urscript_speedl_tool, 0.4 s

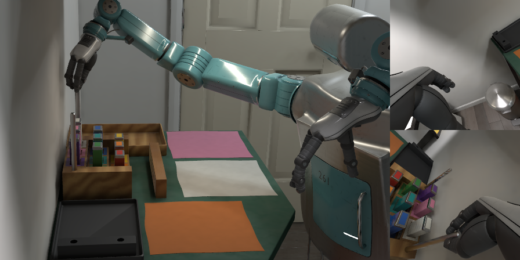R -296 396 1490, -24 97 0, -32 -8 -95, 2, tips 15 37 124, 22 58 125, 4 51 124. L 230 373 882, 0 100 0, 88 0 47, 96, tips 15 12 123, 21 -106 124, 4 -106 125. Base. Camera 1416, 1 32 95, 100 -4 0

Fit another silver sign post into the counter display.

speedl(in_tool([0.006, -0.001, 0.026, 0.00, 0.00, 0.00]), a=5) # right
rq_move(255) # right
set_thumb([0.000, 0.000, 0.000]) # right
set_index([0.000, 0.000, 0.000]) # right
set_middle([0.000, 0.000, 0.000]) # right
speedl(in_tool([0.000, 0.000, 0.000, 0.00, 0.00, 0.00]), a=5) # left
rq_move(0) # left
set_thumb([0.000, 0.000, 0.000]) # left
set_index([0.000, 0.000, 0.000]) # left
set_middle([0.000, 0.000, 0.000]) # left
set_base([0.000, 0.000, 0.000])
